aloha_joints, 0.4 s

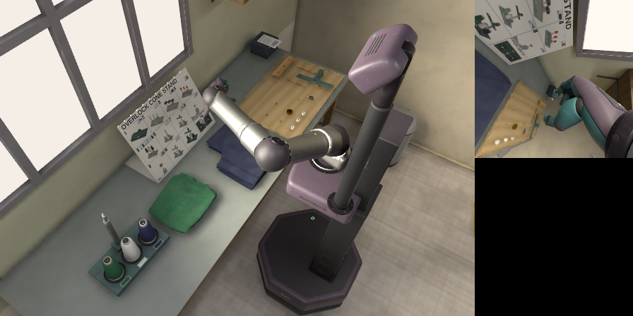R joints -73 61 -85 102 14 44 -1, 518 -20 277, -27 -70 -66, 95 -30 -7, 25, tips 15 19 124, 15 75 125, 6 43 74, -10 40 66, -22 39 59. Torso joints 710. Base. Camera -132 923 1363, 33 -51 -79, -84 -55 1
[-1.271, 1.071, -1.488, 1.773, 0.247, 0.763, -0.021, 0.26, 0.015, 0.019, 0.124, 0.015, 0.075, 0.125, 0.006, 0.043, 0.074, -0.010, 0.040, 0.066, -0.022, 0.039, 0.059, 0.710, 0.000, 0.000, 0.000]

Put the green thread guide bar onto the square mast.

[-1.017, 1.011, -1.445, 1.846, 0.334, 0.675, -0.042, 0.27, 0.015, 0.019, 0.124, 0.015, 0.075, 0.125, 0.006, 0.044, 0.073, -0.010, 0.040, 0.066, -0.022, 0.039, 0.059, 0.711, 0.000, 0.000, 0.000]
